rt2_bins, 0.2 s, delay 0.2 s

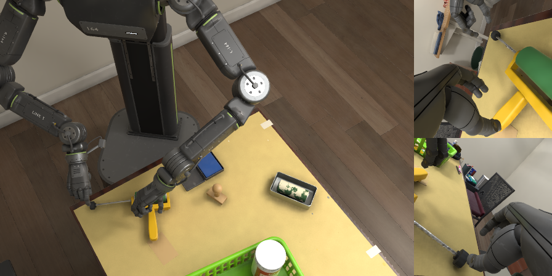R 529 -26 813, 31 14 -94, 91 24 34, 21, tips 12 16 104, 12 62 105, 6 36 62, -8 34 56, -18 33 50. L 554 169 831, 36 10 -93, -28 96 0, 44, tips 12 -11 105, 20 -68 105, 5 -68 106, -9 -34 55, -18 -33 49. Base. Camera 1068 397 2107, -52 -6 -85, -14 99 1

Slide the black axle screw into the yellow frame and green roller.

0 127 127 124 128 128 128 190 128 128 128 128 128 128 128 128 128 128 128 128 128 128 128 129 129 116 128 128 128 139 128 126 128 128 129 128 128 130 128 128 128 128 128 129 129 128 128 128
